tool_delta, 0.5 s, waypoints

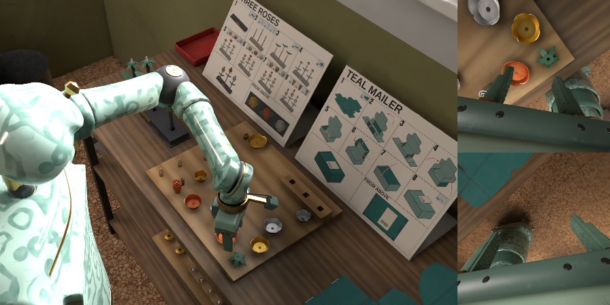R 171 901 243, 0 100 0, 17 0 -99, 110. L 4 1045 716, 1 100 1, -32 1 -95, 62. Base. Camera 1127, 0 73 68, 100 1 0

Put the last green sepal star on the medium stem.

R500500500500500500500 L521524515500500499500 B500500500
